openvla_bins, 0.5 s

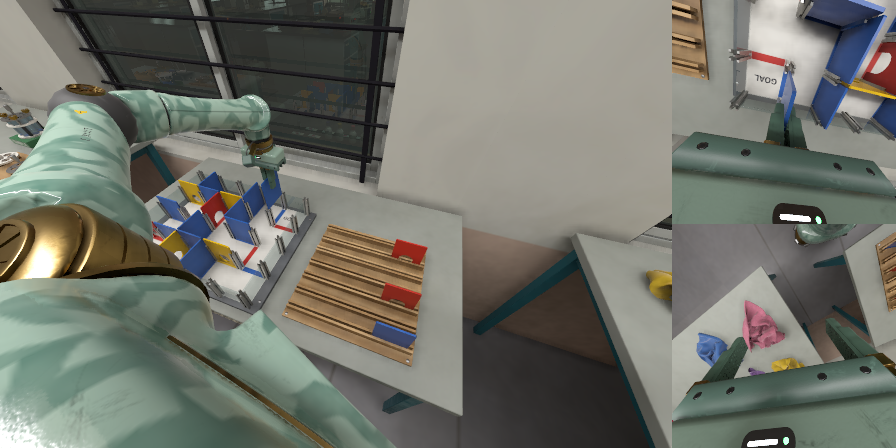R 529 159 33, 0 68 74, -76 -48 44, 110. L -203 -125 711, 0 68 74, -94 -26 23, 3. Base. Head 41 48. Camera 592, 0 -67 -74

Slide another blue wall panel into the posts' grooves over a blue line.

128 128 128 128 128 128 255 128 161 163 128 128 128 0 128 128 128 128 128
